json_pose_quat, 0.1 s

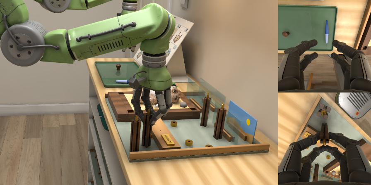R 399 -236 91, 7 5 -100, -62 79 0, 11, tips 18 -13 145, 18 13 145, -18 6 145, -18 -3 145. L 440 299 160, -1 0 -100, -1 -100 0, 34, tips 18 25 147, 18 -25 147, -18 -25 146, -18 25 147. Base. Camera 145 -1015 455, 25 91 -34, 97 -24 7
{"right": {"position": [0.399, -0.236, 0.091], "rotation": [0.042, -0.327, 0.944, 0.015], "gripper": 0.011, "thumb": [0.018, -0.013, 0.145], "index": [0.018, 0.013, 0.145], "middle": [-0.018, 0.006, 0.145], "ring": [-0.018, -0.003, 0.145]}, "left": {"position": [0.440, 0.299, 0.160], "rotation": [0.002, 1.000, -0.004, -0.004], "gripper": 0.034, "thumb": [0.018, 0.025, 0.147], "index": [0.018, -0.025, 0.147], "middle": [-0.018, -0.025, 0.146], "ring": [-0.018, 0.025, 0.147]}, "base": [0.000, 0.000, 0.000]}

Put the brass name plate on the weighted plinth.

{"right": {"position": [0.399, -0.235, 0.095], "gripper": 0.000, "thumb": [0.018, 0.020, 0.124], "index": [0.018, -0.032, 0.111], "middle": [-0.018, -0.039, 0.106], "ring": [-0.018, 0.041, 0.105]}, "left": {"rotation": [0.001, 1.000, -0.004, -0.003], "index": [0.018, -0.025, 0.146], "middle": [-0.018, -0.025, 0.147]}}
